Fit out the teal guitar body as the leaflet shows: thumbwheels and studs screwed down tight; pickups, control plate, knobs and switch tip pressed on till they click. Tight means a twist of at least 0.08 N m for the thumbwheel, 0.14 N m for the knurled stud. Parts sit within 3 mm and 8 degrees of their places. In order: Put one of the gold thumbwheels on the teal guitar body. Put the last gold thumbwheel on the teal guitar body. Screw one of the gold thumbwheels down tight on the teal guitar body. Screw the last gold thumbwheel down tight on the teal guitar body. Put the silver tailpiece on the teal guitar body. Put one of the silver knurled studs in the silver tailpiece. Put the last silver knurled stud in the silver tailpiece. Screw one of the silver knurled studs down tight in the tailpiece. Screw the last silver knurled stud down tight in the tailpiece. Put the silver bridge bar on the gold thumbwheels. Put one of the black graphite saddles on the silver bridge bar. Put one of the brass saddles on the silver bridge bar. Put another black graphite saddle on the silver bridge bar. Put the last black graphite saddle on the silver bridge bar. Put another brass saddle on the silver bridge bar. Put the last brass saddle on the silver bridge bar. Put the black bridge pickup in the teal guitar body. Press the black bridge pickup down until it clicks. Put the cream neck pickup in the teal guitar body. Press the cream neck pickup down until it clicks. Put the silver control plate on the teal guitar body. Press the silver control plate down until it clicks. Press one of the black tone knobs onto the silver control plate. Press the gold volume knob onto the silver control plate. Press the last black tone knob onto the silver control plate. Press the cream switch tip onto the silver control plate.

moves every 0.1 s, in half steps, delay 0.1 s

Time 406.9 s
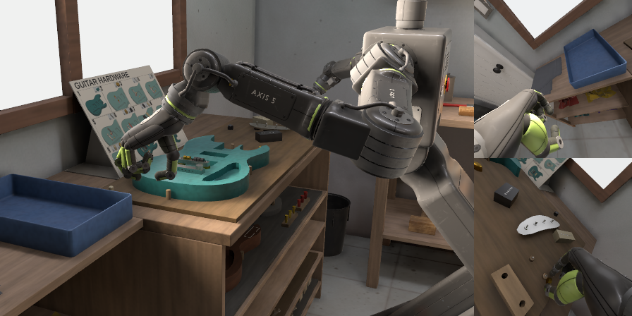C517 R565617759501600500400501501007t515531624i515563626m506543574r490540566l479539560e608550693 L460575466499600501600501498011t517472606i517435608m507456574r490460566l479461559e552549439

hold
hold
R502498500
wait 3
R500500498t500504500i501495500
R500502498
Ri501494500
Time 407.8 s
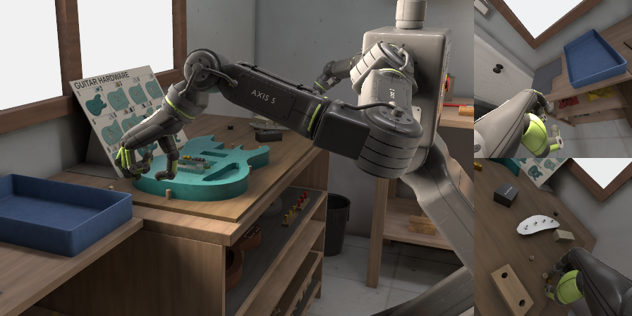C517 R565617759501600500400501501004t515533624i516560626m506543574r490540566l479539560e608550693 L460575466499600501600501498011t517472606i517435608m507456574r490460566l479461559e552549439

Rt500504500i500494500
Rt500502500i500497499
Rt501507498i501493497m500500498r500500498l500500498
Rt501512496i502489495m500500497r500500497
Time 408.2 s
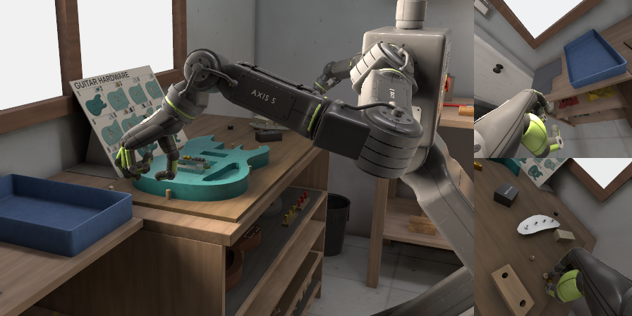C517 R565617759501600500400501502001t515534625i516557626m506543574r490540566l479539560e608550693 L460575466499600501600501498011t517472606i517435608m507456574r490460566l479461559e552549439

Rt501512495i502488495l501500497
Rt501513496i502487496m500500497r500500497l501501497
R500492498t501512496m500500497r500500497
R500486498m500500497l501500498
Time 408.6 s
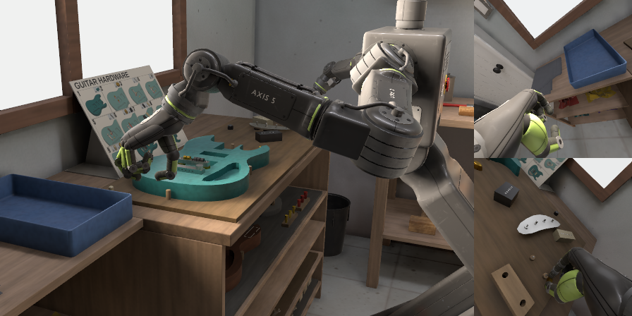C517 R565617759501600500400501502000t515536624i516556625m506543571r490540562l479539556e609550693 L460575466499600501600501498011t517472606i517435608m507456574r490460566l479461559e552549439

R500474500i502487495m500500497r500500497l500500498
R500464500
R500446500m500500497r500501497l500500498
R499432496
